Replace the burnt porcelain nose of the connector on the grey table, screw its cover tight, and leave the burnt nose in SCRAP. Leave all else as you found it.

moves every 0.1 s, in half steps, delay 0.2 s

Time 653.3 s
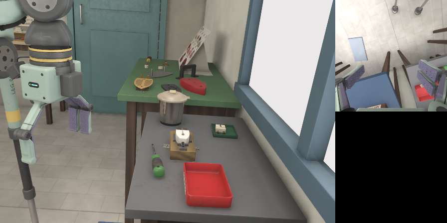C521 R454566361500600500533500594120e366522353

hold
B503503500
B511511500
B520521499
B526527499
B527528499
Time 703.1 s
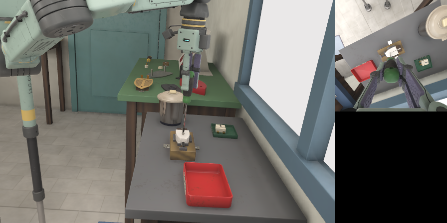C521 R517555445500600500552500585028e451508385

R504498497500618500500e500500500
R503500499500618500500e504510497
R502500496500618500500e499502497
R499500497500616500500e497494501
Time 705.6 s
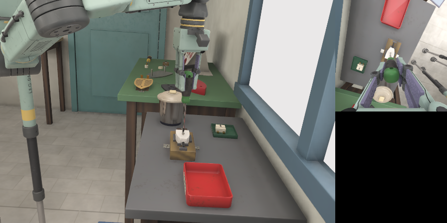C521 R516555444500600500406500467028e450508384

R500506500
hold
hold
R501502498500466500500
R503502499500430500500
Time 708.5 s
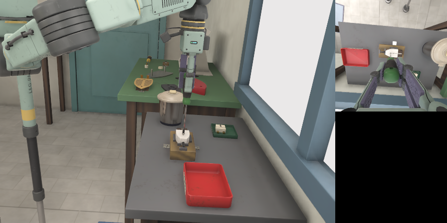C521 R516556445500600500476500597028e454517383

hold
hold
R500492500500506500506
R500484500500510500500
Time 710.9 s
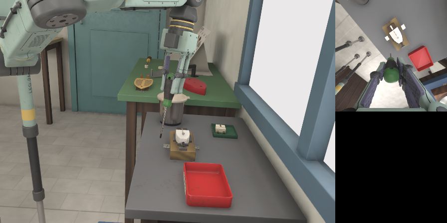C521 R504557439485598485570500429028e448503385

R485516495498606508500e485510481
R485516495500608509500e478520471
R486514497501606507500e467522463
R487516496503606508500e460528458
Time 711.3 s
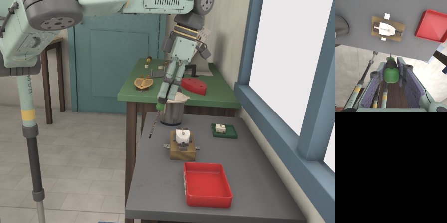C521 R501560438473596499502500400028e445506382

R485516495505606509500e449526455
R487518496505606507500e443538449
R487520496506602505500e432528453
R487522496507594504500e425510463
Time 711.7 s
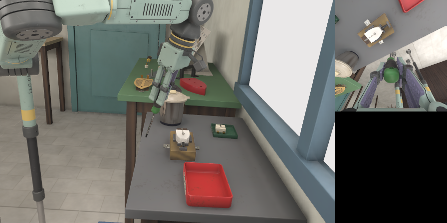C521 R498563437476595522433500426028e436512373

R491520496505578503500e432494475
R495518497504556502500
R498522499502530501500
R501524498
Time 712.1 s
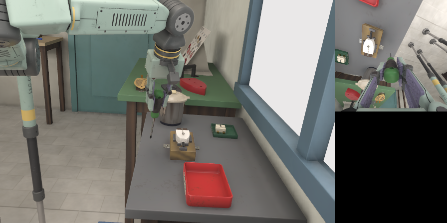C521 R496568436492593536403500478028e423512367

R503524486496502500500
R503524470491500500500
R507530450486500497500e494508495
R510546436479500497500e496526489
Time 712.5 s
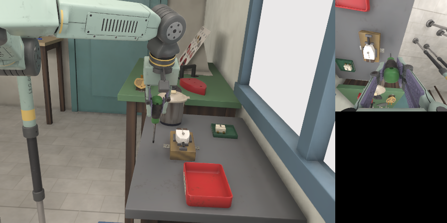C521 R496572435495593535401500486028e421513366

R511562432475500497500e500526491
R509570437472500497500e504512497
R506576447470500497500
R506580456473500496500
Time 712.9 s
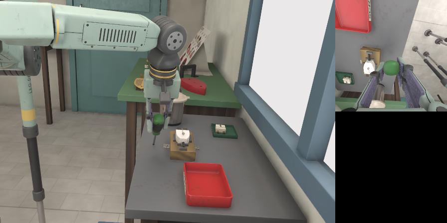C521 R498582423497597523401500487029e421518365

R504578469476498495500
R503568479479500497500
R503548490483500498500
R500528496489500499500
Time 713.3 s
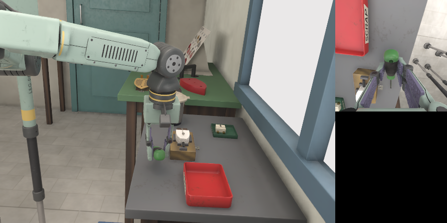C521 R499596415499600508401500486029e423518365

R498514499
hold
hold
R500502500498500499525
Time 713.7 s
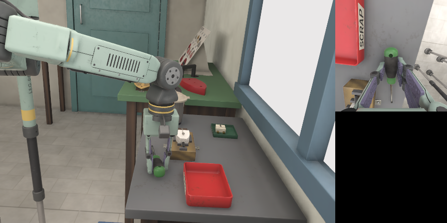C521 R499603414500600501401500487028e425518366

hold
hold
hold
hold
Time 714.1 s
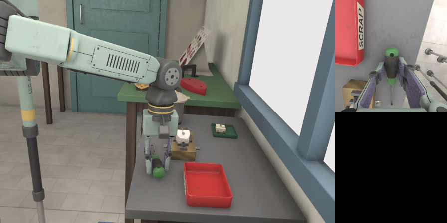C521 R499603414500600500401500487040e425518366

hold
R500498500
R500486500
R500470500
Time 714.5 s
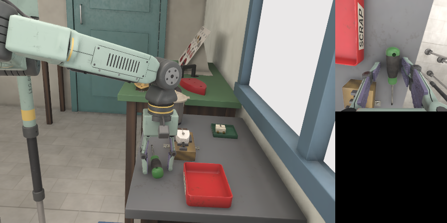C521 R499603414500600500401500487053e425518366

R504446506500502500500e496488503
R511426519500504500500e505498503
R523428545500508500500e531498513
R535444573499510502500
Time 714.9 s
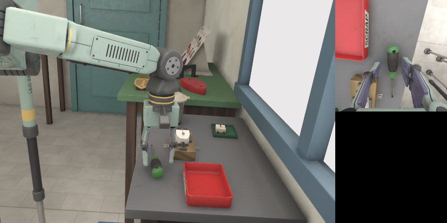C521 R499595414500600500401500487053e424516366

R550462601499512502500
R559478616500512500500e605504554
R556494612500512500500e603528553
R546504596500510500500e586526552
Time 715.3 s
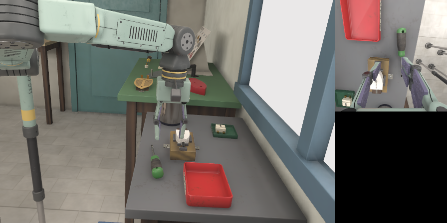C521 R509584433500600499400500496053e441514375

R533510568
R521512539501502498500
R508510515
hold
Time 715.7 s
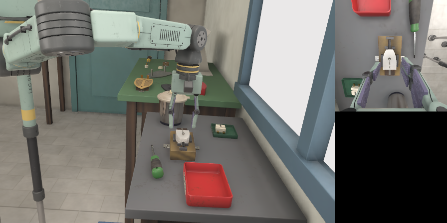C521 R516586448499600499400499500053e453518382

R500502500
hold
hold
hold
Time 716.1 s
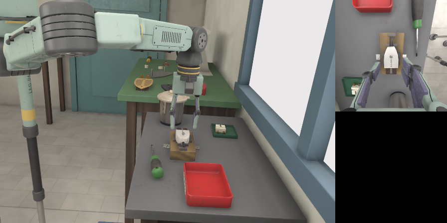C521 R517587449500600500400500500053e455518383

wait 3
R500504500
R500512500
R500520500
R500524500500498500500
R500522500
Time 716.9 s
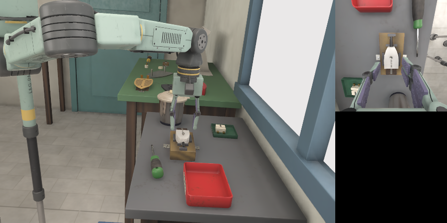C521 R517588449500600500400500500053e455519383

R500518500
hold
hold
hold
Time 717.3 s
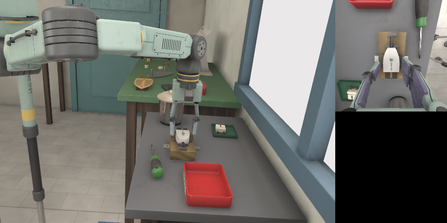C521 R517592449500600500400500499053e456521383

R500500500500500500484
hold
hold
hold
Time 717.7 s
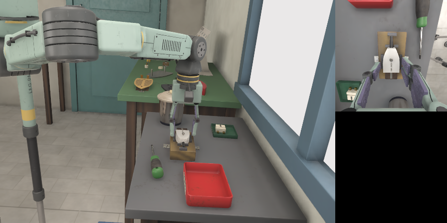C521 R517592449500600500400500499050e456521383

hold
hold
R500500500500500500495
hold
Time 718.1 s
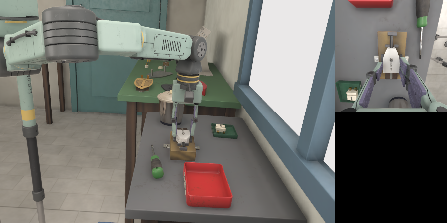C521 R517592449500600500400500499041e456521383

hold
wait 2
R500492500
R500482500
R504470497
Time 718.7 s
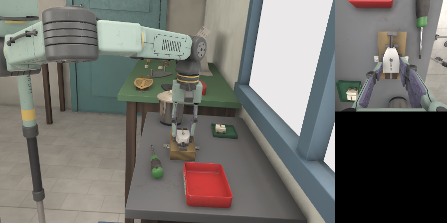C521 R517592449500600500400500499041e455521383

R510466494
R513476491
R515488492
R512496495
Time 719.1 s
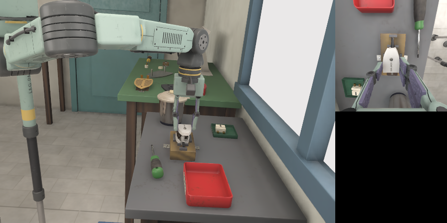C521 R518586448500600500400500499041e455518384

R505498498
hold
hold
R509498495
R522496486
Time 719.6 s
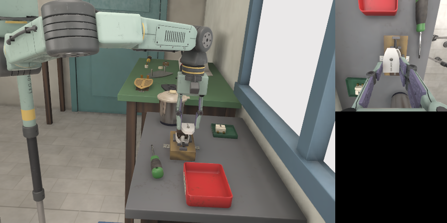C521 R520586447500600500400500499041e455518384

R544498475
R564504465
R579518459
R577534458
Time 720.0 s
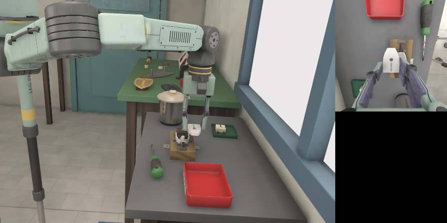C521 R528585442500600500400500499041e458520386

R559554467
R538568477
R518564491
R506550496
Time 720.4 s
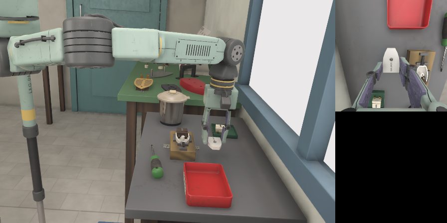C521 R540595435499600500400499499041e463526389

R500532500
R500522500
hold
hold
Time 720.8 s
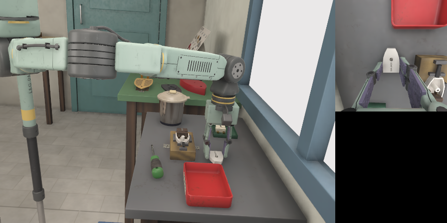C521 R541602435500600500400500499041e464530389

hold
R500502500500500500513
hold
hold
hold
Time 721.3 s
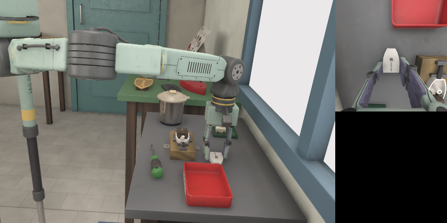C521 R541603435500600500400500499042e464530389

hold
hold
R500494500
R500482500
R499462502
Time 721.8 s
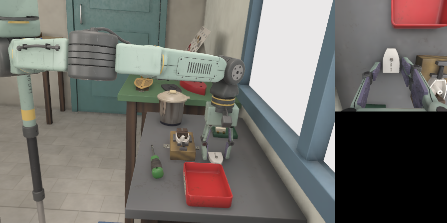C521 R541603435500600500400500499054e464530389

R496440504
R483430512
R466432523e484468492
R444448541
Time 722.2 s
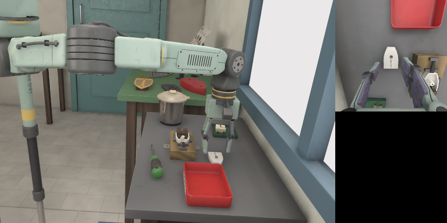C521 R540594436500600500400500499054e463525389

R424468558
R414486565
R419498560
R440508544
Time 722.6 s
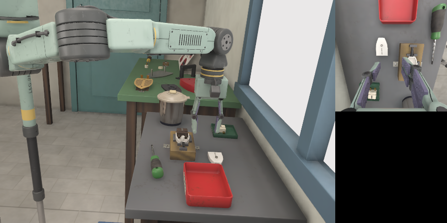C521 R528585445501600499400501499054e458519386

R463514529
R482514513
R493508505
R499502502502500501500
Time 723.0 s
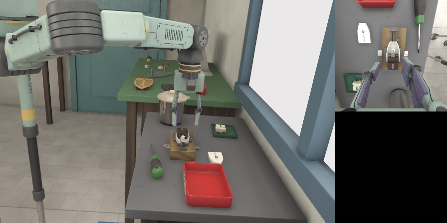C521 R517586453500600499400500499054e457518386

hold
hold
hold
hold
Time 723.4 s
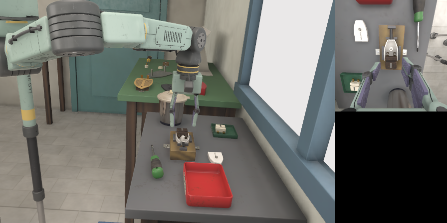C521 R517587454500600500400500499054e457518386

hold
R500506500500500500494
R500512500
R500522500
R500526500
R500524500
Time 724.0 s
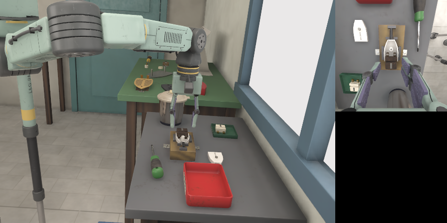C521 R517588454500600500400500499049e457519386

R500516500
R501508498
hold
hold
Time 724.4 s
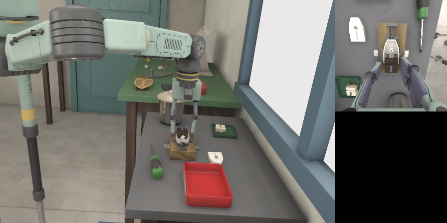C521 R517593454500600500400500499048e458521385

R500500500
R500500500500500500483
hold
hold
hold
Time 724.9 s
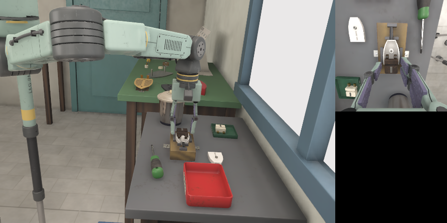C521 R517593453500600500400500499045e458521385

hold
hold
R500500500500500500495
hold
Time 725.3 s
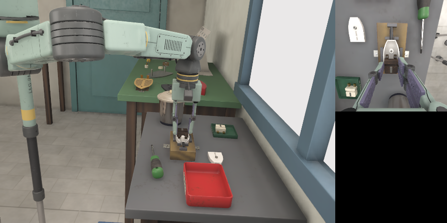C521 R517593453500600500400500499034e458521385

hold
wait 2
R500488500
R499474497
R503462486
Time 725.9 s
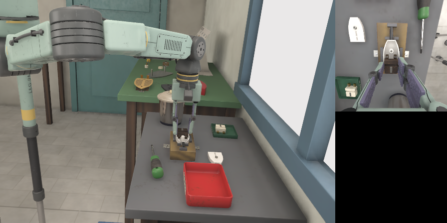C521 R517593453500600500400500499034e458520385

R507460468
R514466436
R519478407
R524488385
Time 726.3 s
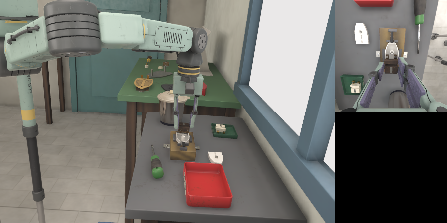C521 R518585449500600500400500499034e454517383

R527498377e460520463
R527506373
R528512371
R526520379
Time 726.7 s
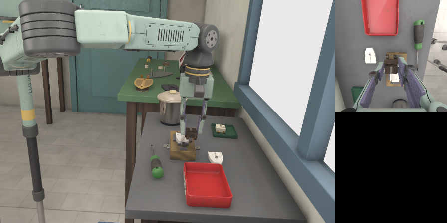C521 R522583426500600501400500499034e446520375

R525528387
R518546409
R514554440
R508552470
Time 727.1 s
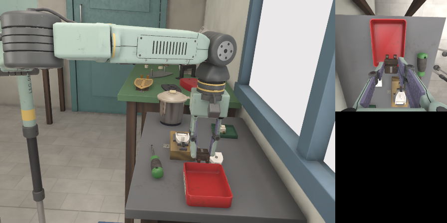C521 R527588401500600501400500500034e442525372

R503542490
R501532498
R499522502
R500512500
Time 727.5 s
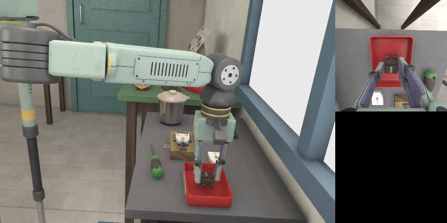C521 R529597395500600500400500499034e442529371

hold
hold
hold
R500502500500500500514
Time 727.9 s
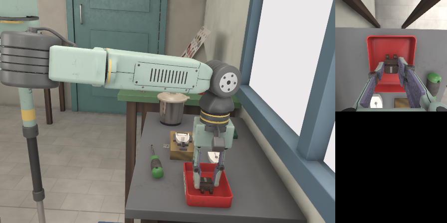C521 R529600395500600500400500499034e442530371

hold
hold
hold
hold
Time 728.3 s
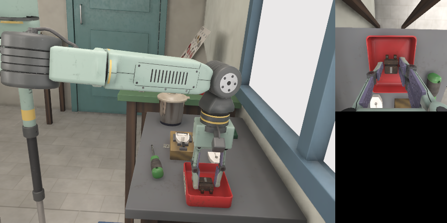C521 R529600395500600500400500499047e442531371

hold
R500494500
R500482500
R503470508
R505462521500502500500
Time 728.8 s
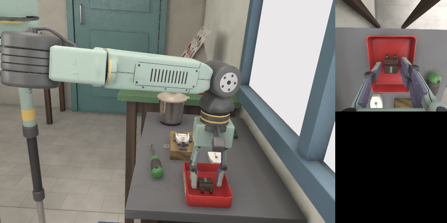C521 R529599395500600500400500499048e442530371

R512464548
R522474578500502500500
R528484601500502500500
R532490616500504500500
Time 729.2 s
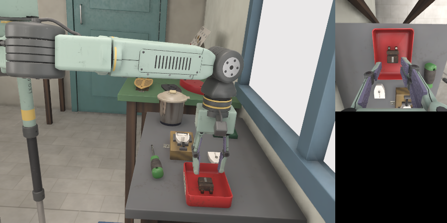C521 R531592404500600500400500501048e446526374

R532496621500504500500
R534498626500506500500
R534500622
R533502623500504500500
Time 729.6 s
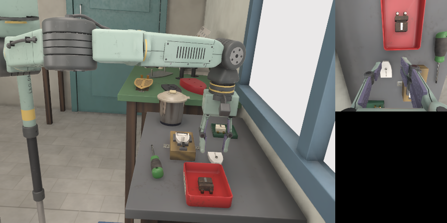C521 R538591428500600500400500504048e459525385

R534504622500506500500
R534504622501506498500e558514580
R534504622501504498500
R532506625501504498500
